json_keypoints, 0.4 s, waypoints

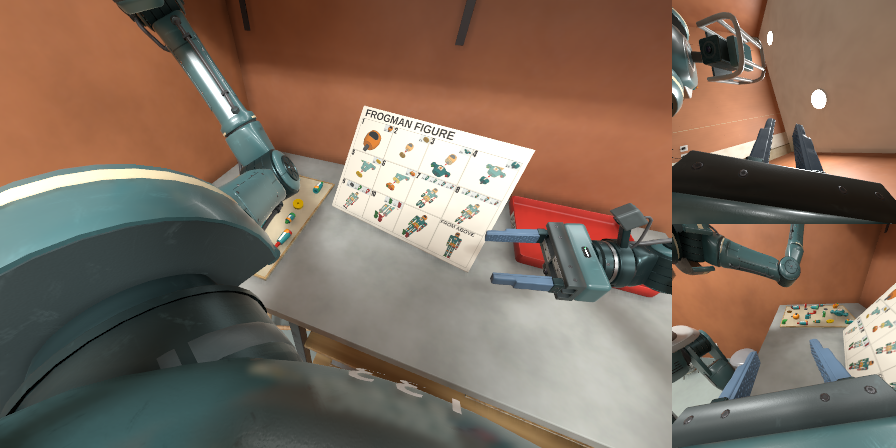R 459 77 197, -52 83 -21, 82 55 16, 70. L 148 447 601, -41 -77 49, 5 52 85, 26. Base. Head 47 44. Camera 85 60 527, 49 53 -69, 73 -68 0
{"right": {"points": [521.3, -22.9, 221.4, 422.1, 51.7, 189.5, 495.6, 101.5, 204.1]}, "left": {"points": [197.3, 539.5, 541.8, 149.3, 459.6, 620.9, 147.1, 435.4, 581.5]}, "base": [0.0, 0.0, 0.000], "head": [0.819, 0.767]}

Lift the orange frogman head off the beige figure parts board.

{"right": {"points": [531.6, -20.0, 147.0, 430.0, 57.9, 151.8, 506.4, 105.5, 153.1]}, "left": {"points": [214.1, 479.9, 612.0, 246.2, 371.3, 657.8, 235.2, 359.6, 614.4]}, "base": [-0.2, -0.1, 0.000]}
